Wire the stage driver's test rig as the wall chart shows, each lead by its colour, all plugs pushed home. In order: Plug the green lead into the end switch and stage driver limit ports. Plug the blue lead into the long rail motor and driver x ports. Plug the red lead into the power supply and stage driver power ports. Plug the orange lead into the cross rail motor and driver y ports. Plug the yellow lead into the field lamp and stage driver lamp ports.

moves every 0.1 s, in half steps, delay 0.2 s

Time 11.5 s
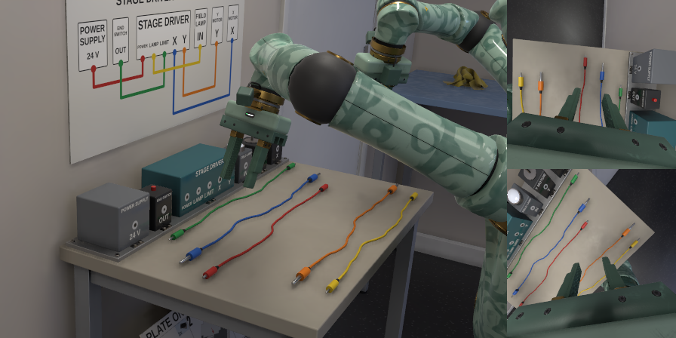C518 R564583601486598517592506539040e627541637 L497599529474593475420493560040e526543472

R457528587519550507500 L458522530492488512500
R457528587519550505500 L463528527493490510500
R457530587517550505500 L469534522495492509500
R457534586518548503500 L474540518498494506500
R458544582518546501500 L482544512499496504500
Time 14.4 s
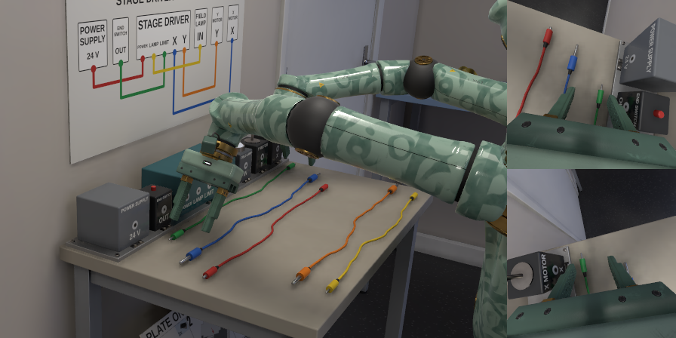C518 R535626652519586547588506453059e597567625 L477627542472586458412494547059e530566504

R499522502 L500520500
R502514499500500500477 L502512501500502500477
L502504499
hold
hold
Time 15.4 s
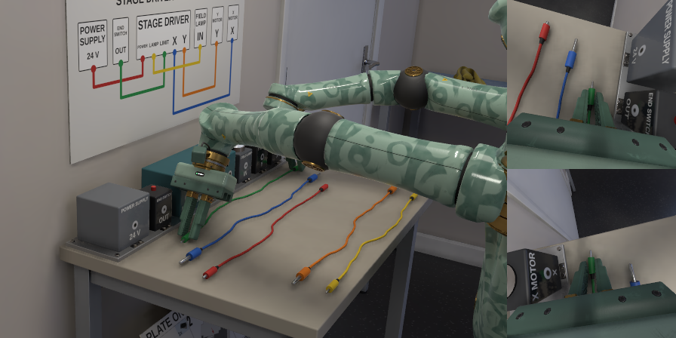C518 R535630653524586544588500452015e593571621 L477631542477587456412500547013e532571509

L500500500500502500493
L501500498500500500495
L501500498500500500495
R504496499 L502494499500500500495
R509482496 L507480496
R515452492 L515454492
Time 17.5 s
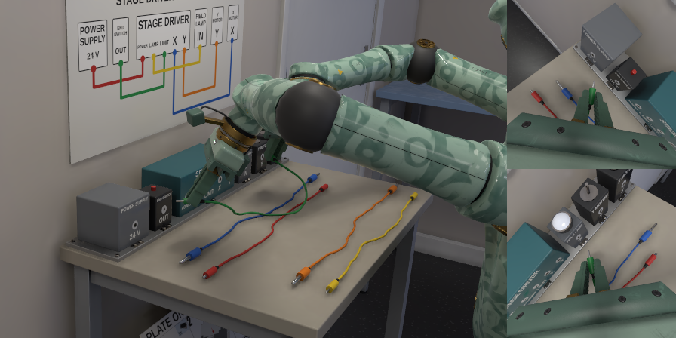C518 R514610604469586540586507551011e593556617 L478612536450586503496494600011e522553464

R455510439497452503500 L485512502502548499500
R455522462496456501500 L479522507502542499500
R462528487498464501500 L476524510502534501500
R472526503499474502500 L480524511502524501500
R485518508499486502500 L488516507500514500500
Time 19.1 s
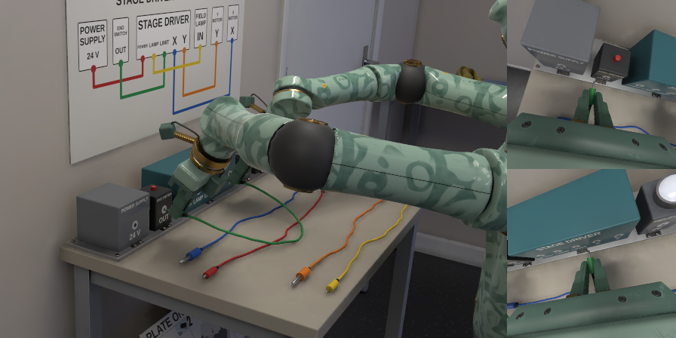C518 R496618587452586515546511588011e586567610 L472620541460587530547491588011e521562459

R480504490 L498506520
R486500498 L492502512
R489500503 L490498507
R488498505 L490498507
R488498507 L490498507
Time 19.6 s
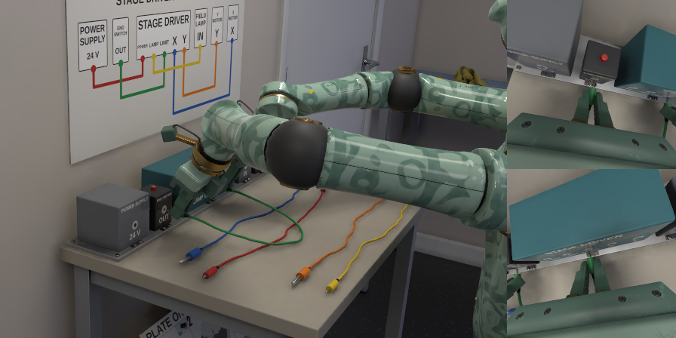C518 R490621584452587514546511588011e583569605 L472622547460587530547492588011e520563464

R485498510 L485498508
R482498512 L483500510
R480498511 L482500512
R475500514 L478500512
hold
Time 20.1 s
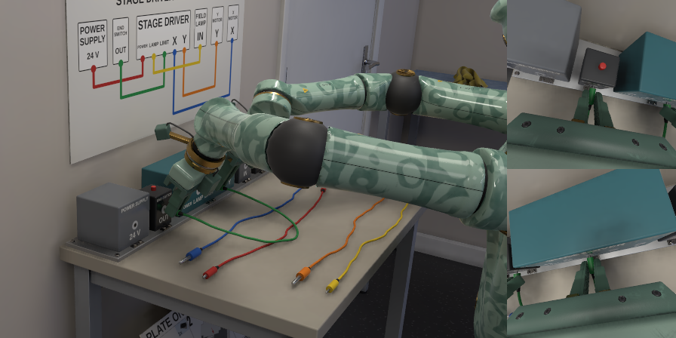C518 R488620585454588513546511588011e581570600 L469622548461587529547492588011e520564468

hold
hold
R493498504501500502500 L495498505501500502500
R502498501500500500512 L500498500500500500512
L502498501
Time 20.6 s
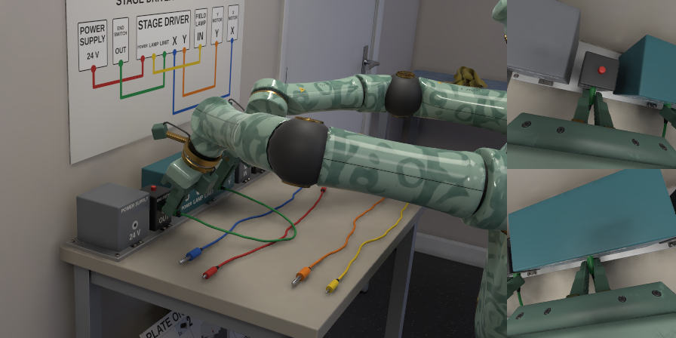C518 R487621585454588513546511588011e581570600 L468622549461587529547492588011e520564469

R502500501
hold
R502496499 L503496497
R509484496500502500500 L508488494500498500500
R521470493500508500500 L517474490500494500500
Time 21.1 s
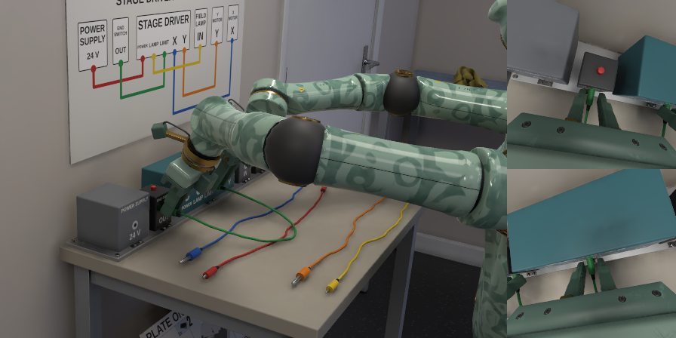C518 R487621585454588513546511588023e581570601 L468622549461588529547492588023e520564468

R542456499502520501500e515470527 L528460481499482502500
R561450511502534501500 L535452472499468502500
R568464538502544499500 L530462469498458501500
R569484559505550497512 L521480469498452501512
R566496569503554497500 L514492473496450501500
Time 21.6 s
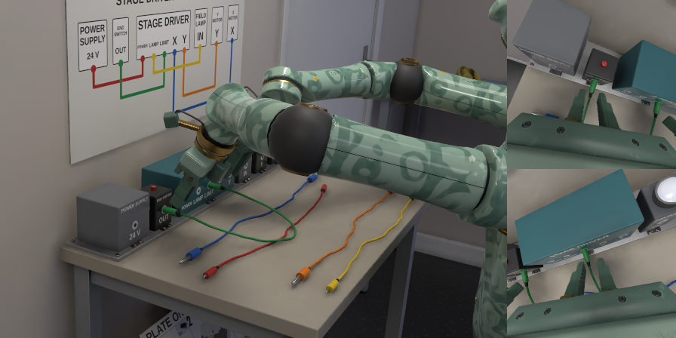C518 R496612585456588520559511580023e585563607 L474614545457587524535492593023e521557464

R565498570503554497500 L512496472496450499500
R569496572504554495500 L512496472496448499500
R569496572504554495500 L512496472496448501500
R567498571504554495500 L510498472496450501500
R567498571504556495500 L510498472496450501500
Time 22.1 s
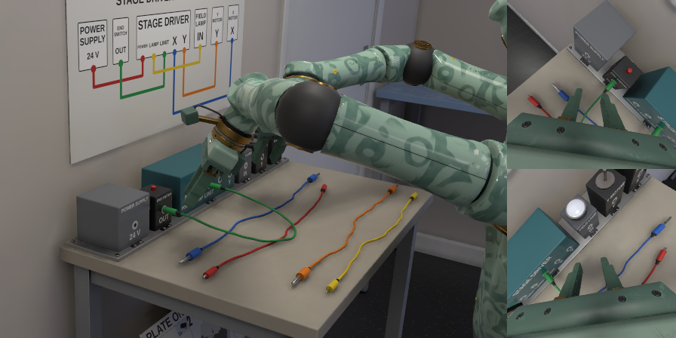C518 R516610605476587542592507539035e593554617 L478611536451587496483495598035e523550470

R568496569504556495500 L512498472496450499500
R568498569502554494500e522498525 L513498475496450499500
R566502567502554494500 L511502474496450499500
R560514561502552494500 L511508476496452499500
R545536546501548496500 L508522479498452499500
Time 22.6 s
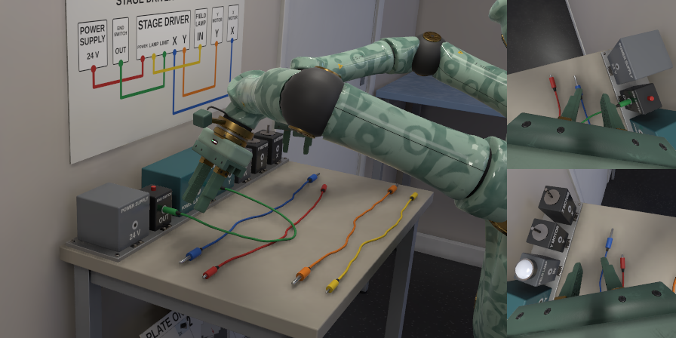C518 R534610624503587549599503488035e600552624 L481611529460587471439498579035e525549478

R528556527501542498500 L506536485498456499500
R513554512501530498500 L504538493499470498500
R505542504501518498500 L501532496500482500500
R502520499 L502516499500492500500
L502504499500498500500
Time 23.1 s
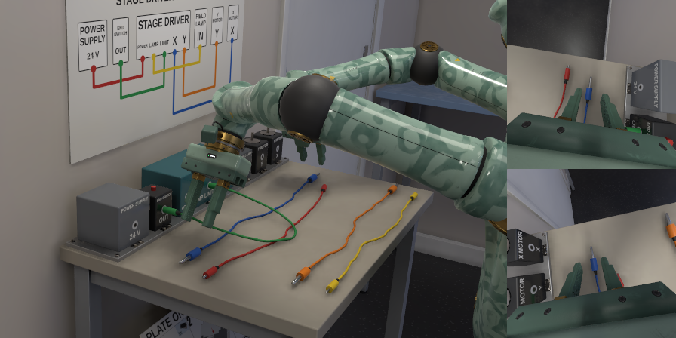C518 R542621633524586544588500453035e598560625 L482619525475587457414500551035e524554484

hold
hold
R500504500 L501506498
R502508501500498500500 L499514498
R502516501500496500500 L497524495
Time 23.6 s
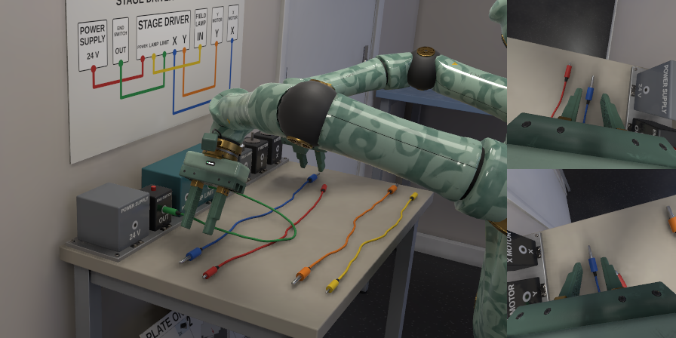C518 R542623633525586544587500451035e598561625 L482621525476587456413500549035e524555485

R502524501499496502500 L498534493
R502526499 L500536494
R502522499 L501530498
R502516501 L502522499
R502510501500500500482 L502516501500500500482
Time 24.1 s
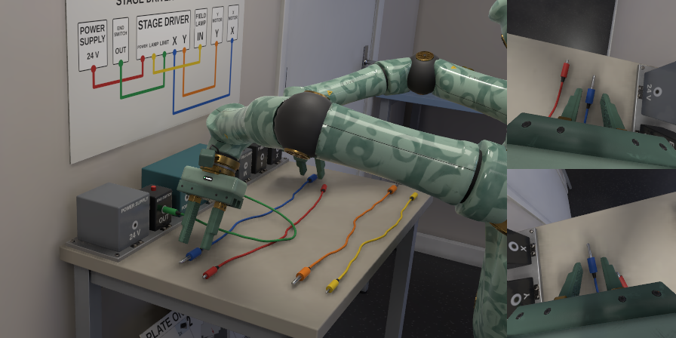C518 R542629633523587544588500453035e598564626 L481629523476586456413500549035e523560484

L500508500
hold
hold
R500502500500500500483 L501500498500500500483
hold
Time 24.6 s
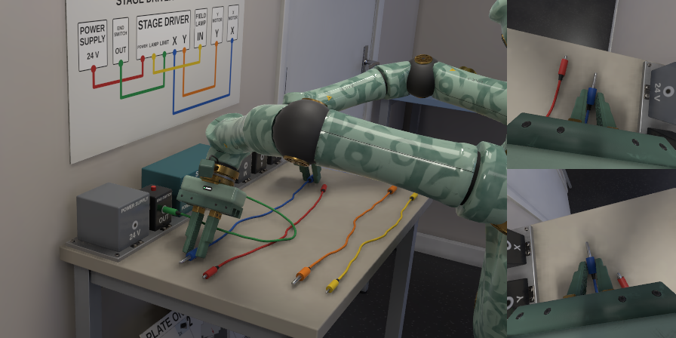C518 R542630633523587544588501453017e598565626 L482632523476586456413500549016e523562485

R502500499 L502498501500502500500
R502486499499496498500 L502486501500504500500e499496489
R502466501498490499500 L500466500502508501500
R499434502500482500500 L502434501502518501500
R501412504500472500500 L506410508499528502500
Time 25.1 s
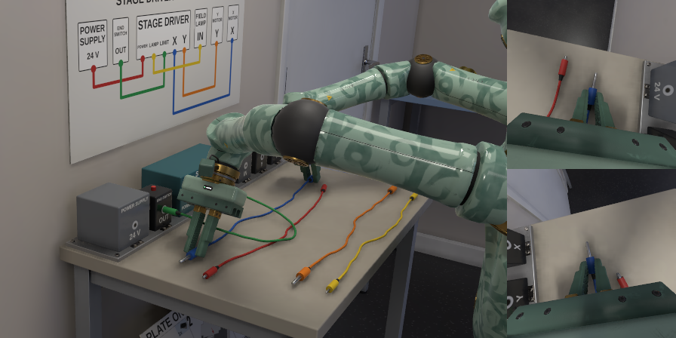C518 R542629633523587545589500455013e599563627 L482630524475587457414500551013e523560483

R503422511500460500500 L515420529499538502500
R504448522500452500500e544472529 L521446552501546502500
R501472532500450500500e547488534 L526472570503550503500
R501486534500450500500e548496534 L532490578504550501500
R503494532500450500500e552502536 L533496580504550501500
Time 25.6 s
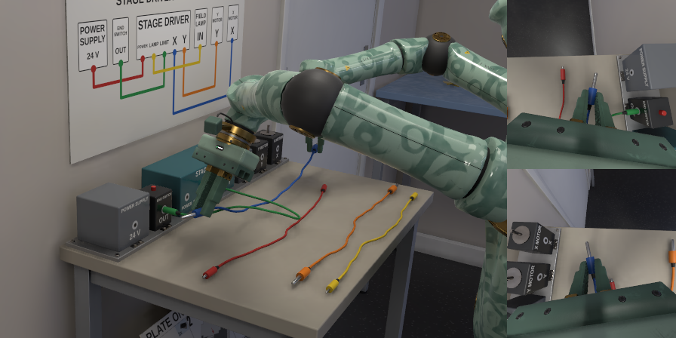C518 R543611637505587550599500489013e610552633 L485612532460586469436498577013e525548481

R503498532500450500500e554510536 L533498582506552502500
R503500532500448500500 L533500582506552502500
R503500532500448500500 L533500582506550502500
R503498532500450500500 L535498583506550502500
R503500532498450499500 L533500580506552500500
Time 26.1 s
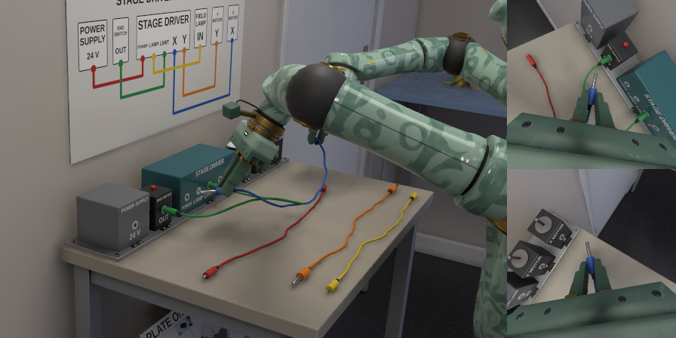C518 R543610646481586547592500538013e624554642 L494611555450586495480494598013e527549487

R501504534498448499500 L532502580506552500500
R497508532499450502500 L524506575504550499500e498528516
R490516528499454502500 L509516563504546499500
R482524526500458500500 L493528548504540499500
R478524519500470500500 L484530529502530499500
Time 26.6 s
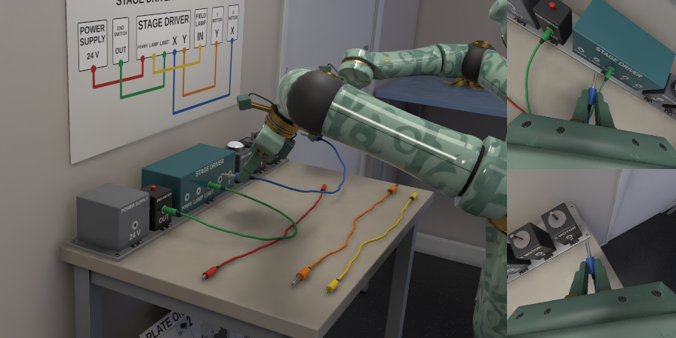C518 R543612656462587532564500577013e636560647 L502612576454586522528490596013e527555493

R483522510500482500500 L482524514500520500500
R491512504 L488512505
L496504499502502501500
R502500499500498500500
R502500499
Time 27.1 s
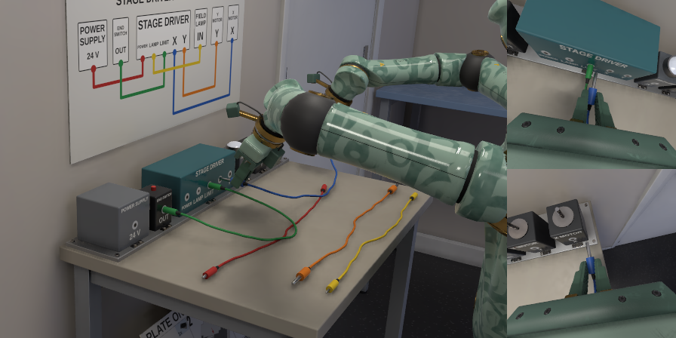C518 R538617659456587524548500588013e635564647 L499618583460586532547489588013e526561494

hold
hold
R494502492 L504502509
R486508484 L507508521
R481512478501500502500 L508514529
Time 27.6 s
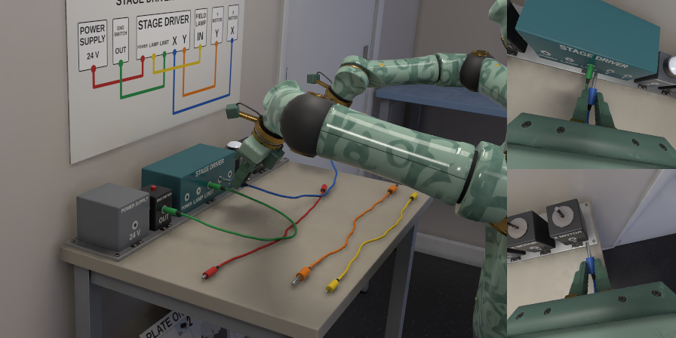C518 R538617659456587523547500588013e635564647 L499619583460586532547489588013e526561494

R477512477 L509514534
R478508483 L504510528
R483506493 L498506520
R488502499 L492502512
R489500503 L492500508
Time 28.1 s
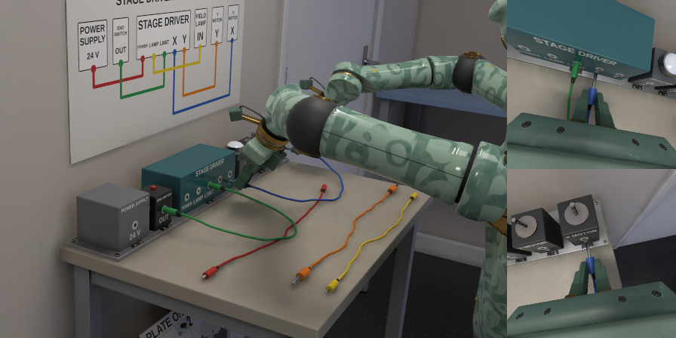C518 R533620655455586524547500588013e629565646 L500622590460586532547489588013e529564502

R488498507 L488498505
R485498508 L483498508
R483498508 L481498509
R481498509 L483498510
R478498512 L478498510501498502500
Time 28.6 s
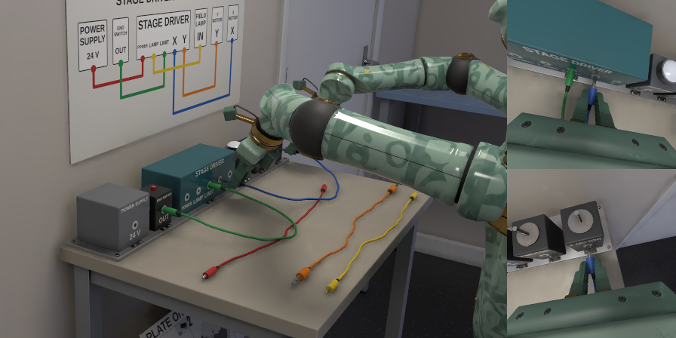C518 R529621656455586523547500588013e625565644 L496622593460586532547489588013e530566505

R476498512 L478500512
R473498513 L473500513
R468498516 L468500516
R473498513503500505500 L473500515
R485498508
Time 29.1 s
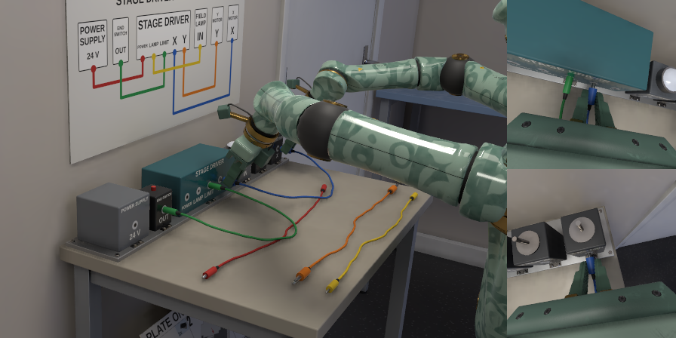C518 R526621658457587523547500588013e620566642 L493622595460586531546489588013e533568509

L485498508
hold
R488498507 L486498506
R493498504501500502500 L493498504501500502500
R498498499500500500513 L498498499500500500513
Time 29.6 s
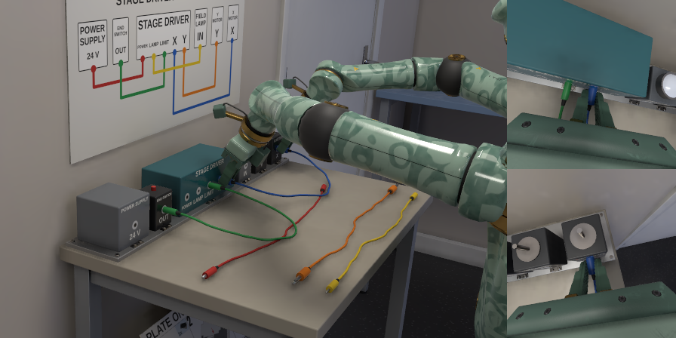C518 R525621658457587523547500588013e620566642 L492622595461587531546489588013e533568510

R500498500 L500498500
hold
L502498499
R503496497 L503496497
R507490496500502500500 L508486494500498500500
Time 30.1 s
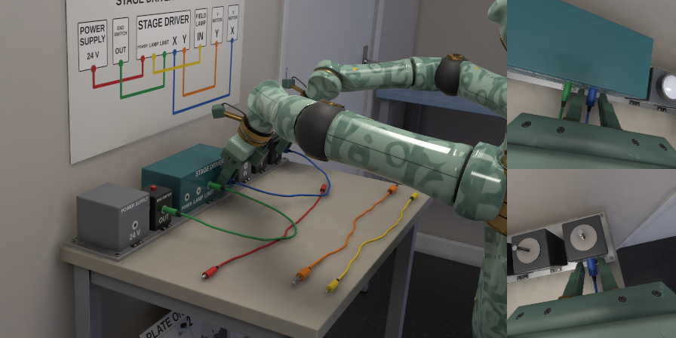C518 R524621658457587523547500588026e620566642 L492622595461587531546489588026e533567509

R515478492500506500500 L516474488500492500500
R529462479500512500500 L526456466499482502500
R540450468500522500500 L530446440499470502500
R540460455500534500500 L517462411498458501500
R534476447502542501506 L499484394496450501506
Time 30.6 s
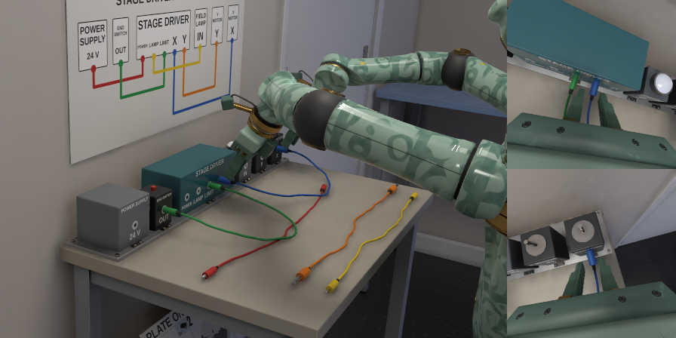C518 R530613654459587527556500583026e625561644 L497614588456586525533490594026e530558503

R526490445502546501500 L488496387494448498500
R524494444500548500500 L487498384494448498500e487476444
R526496445500546500500 L491496385494448498500e488482447
R526494445500546500500 L490496383494446500500
R524496444501546498500 L489498385494446498500
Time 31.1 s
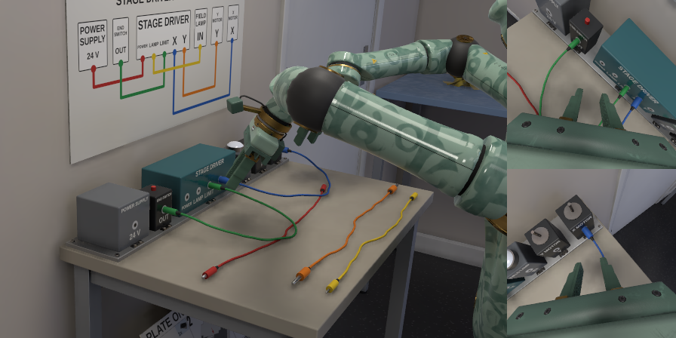C518 R538610639473587542585501553032e621553640 L495611558450587499486493599032e526550487

R523498446501546498500 L489498385494448498500
R523498446500546500500 L491498385494448498500
R525498447500546500500 L491496385495446496500
R525508449501544498500 L490500387495446496500
R521520454501544498500 L491510393495448496500
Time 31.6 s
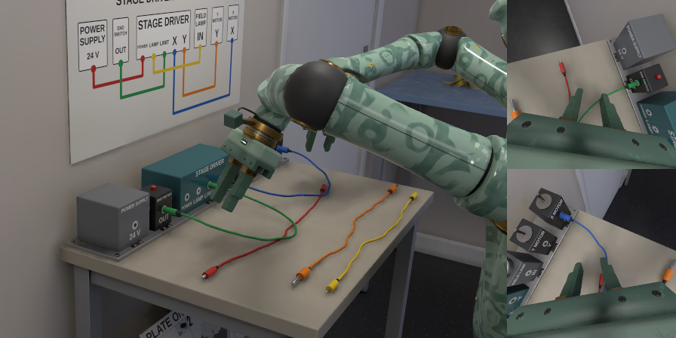C518 R544610625494587550599501511032e610549632 L492611527458587473441497581032e525546472

R513540468500538500500 L495532424497452497500
R507554483500528500500 L499552454499458498500
R505550495500518500500 L500552479498470499500
R502532501500510500500 L500538494498482499500
R502514501 L502518499
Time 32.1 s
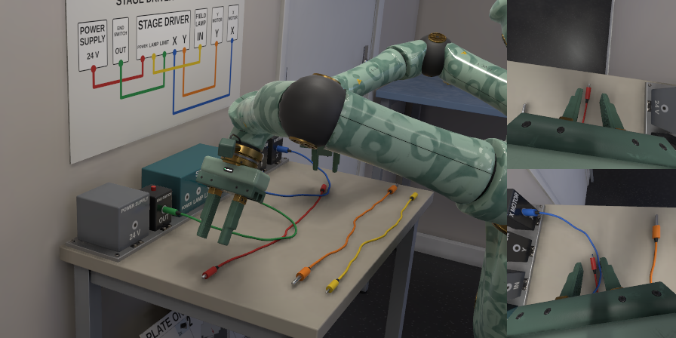C518 R548620617510586549598500479032e602554627 L490620509475587457414500551032e523551466

hold
hold
R497502510500500500491 L502500499
R492504523
R489508532 L500502500
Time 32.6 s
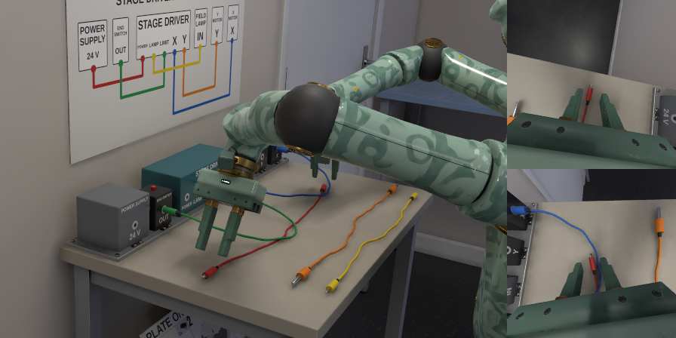C518 R547623618511586549597500478023e601556627 L490623508476587456412500548032e522552467

R490512537 L500504500
R493518533 L501508498
R496524528 L501508496
R500524523 L501510496500502500500
R504520514 L501512496
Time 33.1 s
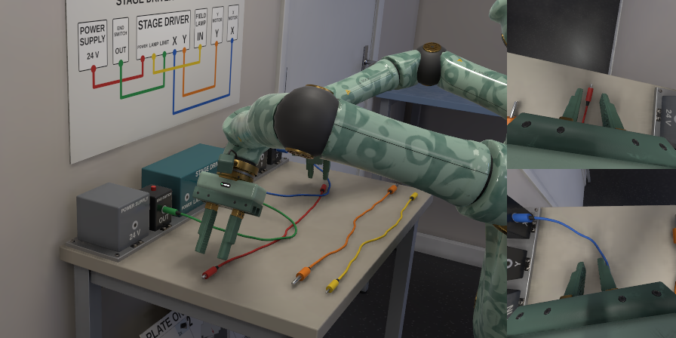C518 R545627627512586549597500477023e602559629 L490625508476587456412500548032e522553467

R510512507 L501512496
R516506501 L501512496e496516493
R518502495 L502510499e497512495
R517500490 L500510500e499508498
R513500485498500499500 L501508498
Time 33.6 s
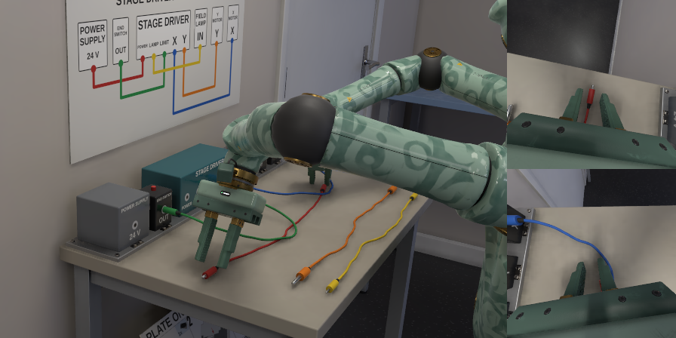C518 R547630629511586549597500478023e604561631 L490628507476587456413500549032e521556466

R504500478 L502510499500502500500
R496500470 L500508500
R491500464 L501508498
R493500465e485508487 L501506498
R496502472 L501506498
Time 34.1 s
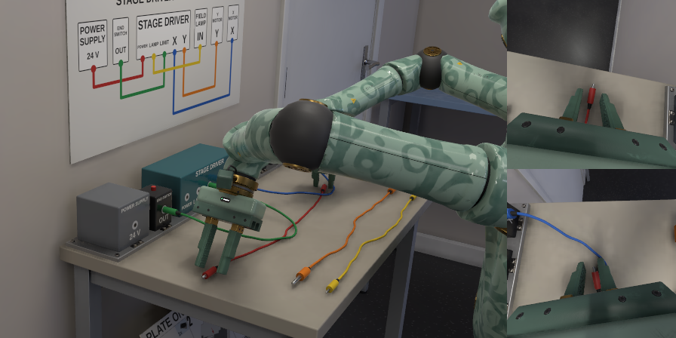C518 R548630623511586549597500477023e602561629 L490631508475587456413500550032e521558466

R497502481
R497502487 L500502500
hold
hold
hold
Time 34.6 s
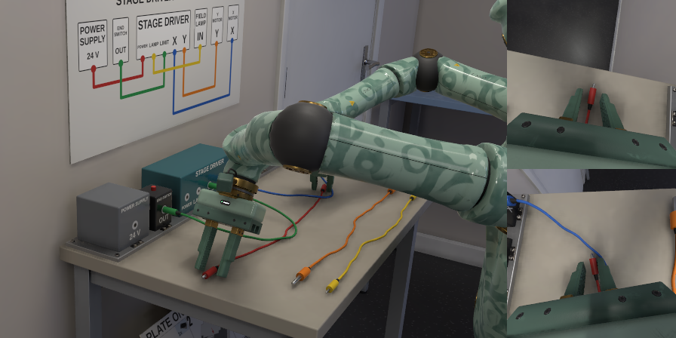C518 R547631619511586549597500477023e600562627 L490632508476587456413500549032e521559466

hold
R503502497498500499491 L501502498500500500481
R507502496498500499477 L501502498500500500467
hold
hold
hold
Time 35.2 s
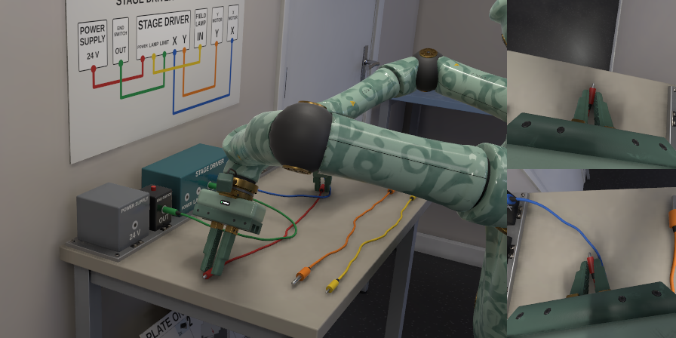C518 R547631618511587549598500478011e600562628 L490632507476587456413500549011e521558466

R502500501500500500500 L500498500
R502488501500498500500 L500486500499504502500
R502470501500494500500 L500466500499508502500
R502440501500488500500 L501436498500518500500
R497418497500480500500 L498414499500528500500
R475418476499470502500 L486424504502538501500
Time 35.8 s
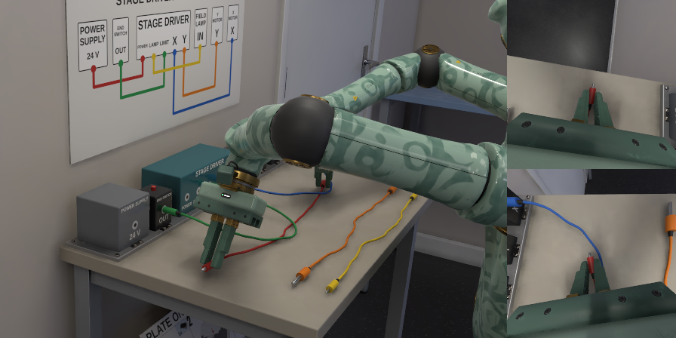C518 R547624618508587549599500483011e602557628 L490624508472586458417500556011e522553464

R450432455501462504500 L474446509502546501500
R428462438500458506500 L468470512501550502500
R417488427499454510500e462512464 L465486513503550503500
R414498424497454512500 L465494515503550503500
R414500422497454512500 L465498515503552503500
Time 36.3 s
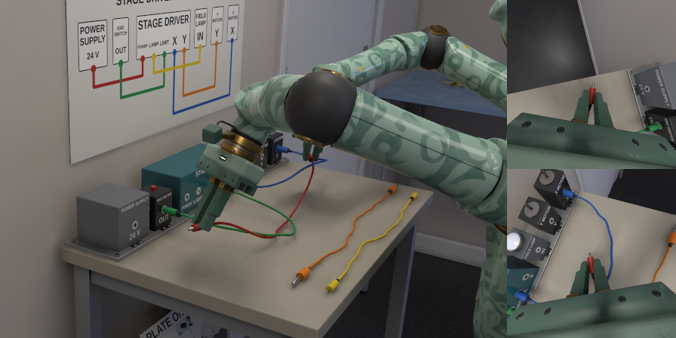C518 R533610605487586548598505519011e598550621 L483611510456587476448498585011e525546456

R414500422495454509500 L465498513504550501500
R413500419495454509500 L465498513504550501500
R412500421495456511500 L465500515504550501500
R412500421493454510500 L465500515504552499500
R415502424492454508500 L465502515504552499500
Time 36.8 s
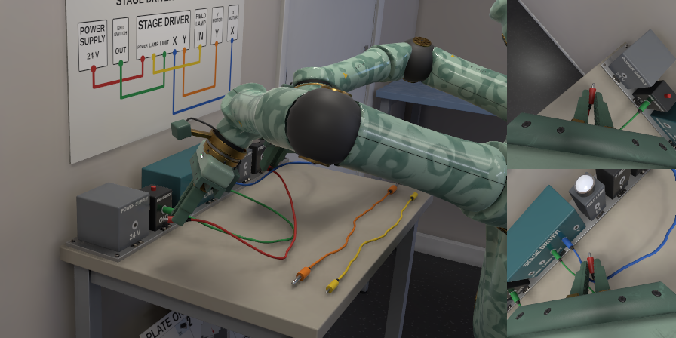C518 R509610584462586534581513558011e588555608 L473611515450586502494495600011e525551447

R418506431493456509500e469544454 L465508515504550499500
R429516451494460507500 L464516517504546499500
R443524467495464505500 L464524517504540499500
R458522478495474505500 L470524512502530501500
R473520484495482503500 L480522505502518501500
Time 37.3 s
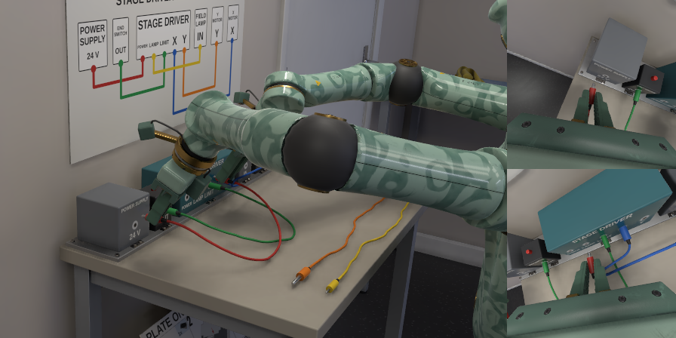C518 R489614572449585514553518583011e581566598 L463615520457587526539492592011e524558444

R488512492 L489512501502508501500
hold
R503500505
hold
hold
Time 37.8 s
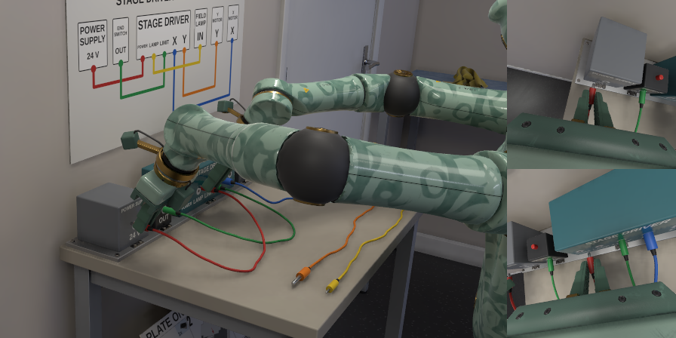C518 R485616570447585507546521587011e580569596 L460618521459586530546491588011e523561445

hold
R496504493 L504504507
R492510485 L508510517
R488514478 L509516521498502499500
R484516477501502502500 L510516524499502498500
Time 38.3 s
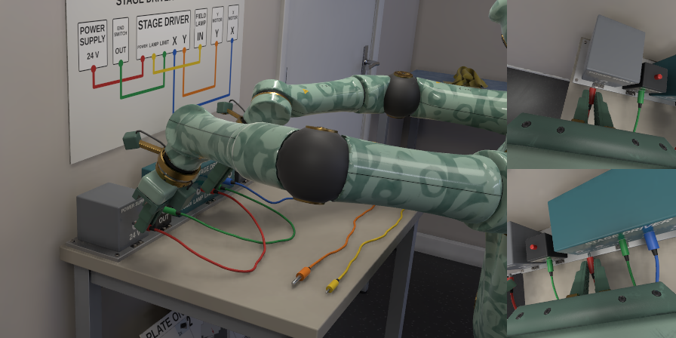C518 R484618568448585507546521586011e579570593 L460619523459586530546491588011e523561447

R485512481 L504512522
R486506490 L498506516
R488502499 L493502510
R488500505 L492498508
R488498507 L488498507
